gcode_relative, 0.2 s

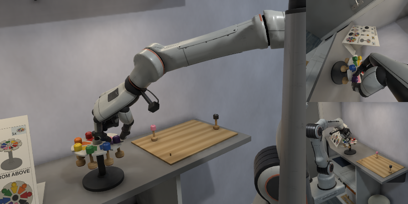R 462 253 161, 42 -23 -88, 47 88 -1, 10, tips 17 48 176, 23 95 177, 10 64 89, -15 61 79, -31 59 72. Base. Camera -257 548 469, 82 -51 -26, -55 -83 -10

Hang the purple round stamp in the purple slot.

G91 G1 X5.5 Y-8.8 Z12.4 A0.0 B0.0 C0.0 S12.7
